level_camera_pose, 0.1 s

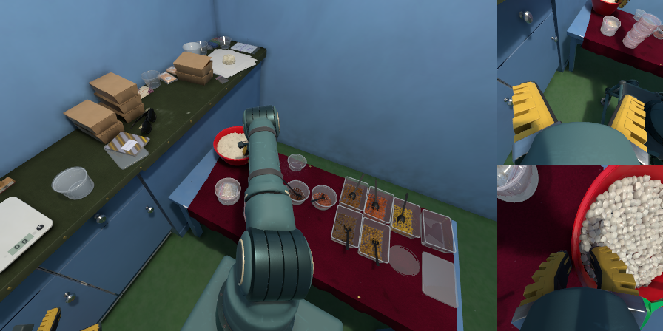R 2 821 718, -34 94 4, -49 -21 85, 30. L -427 669 42, 22 59 78, 96 -2 -26, 87. Camera 916, 0 78 63, 100 0 0
R500705430466594504451479585030 L393667260522559578596498474087

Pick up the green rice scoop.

R500705430466594504451479585000
